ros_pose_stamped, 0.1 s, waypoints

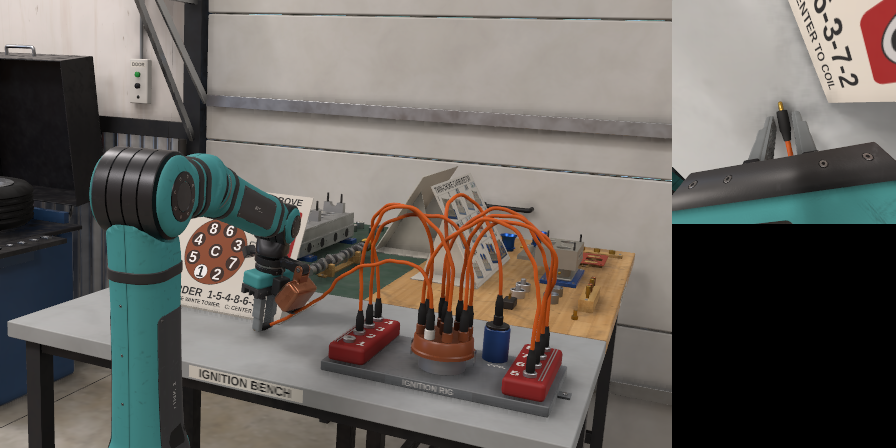R 548 128 22, 2 12 -99, 98 -17 0, 24. Base. Camera -795 -722 539, 87 45 -18, 46 -88 5
pose: {position: {x: 0.5482, y: 0.1282, z: 0.0222}, orientation: {x: -0.764, y: -0.642, z: -0.048, w: 0.039}}
gripper: {position: 0.0237}
base: {forward: 0.0000, left: 0.0000, turn_left: 0.000}

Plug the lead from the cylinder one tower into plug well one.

pose: {position: {x: 0.5479, y: 0.1281, z: 0.0227}, orientation: {x: -0.764, y: -0.642, z: -0.046, w: 0.036}}
gripper: {position: 0.0000}
